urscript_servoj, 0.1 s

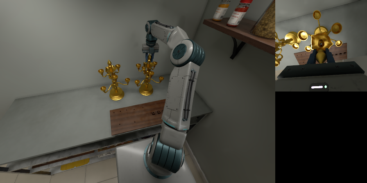R joints 35 43 47 63 -30 85 -167, 654 -122 362, 0 1 -100, -13 -99 0, 30. Torso joints 604. Base. Camera 0 131 783, 65 -16 -75, -24 -97 0
servoj([0.6165, 0.7506, 0.8166, 1.1069, -0.5174, 1.4825, -2.9142])
rq_move(186)
set_torso([0.604])
set_base([0.000, 0.000, 0.0000])

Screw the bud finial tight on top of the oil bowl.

servoj([0.5982, 0.7744, 0.8088, 1.0672, -0.5270, 1.4955, -2.9203])
rq_move(255)
set_base([0.000, 0.000, -0.0001])
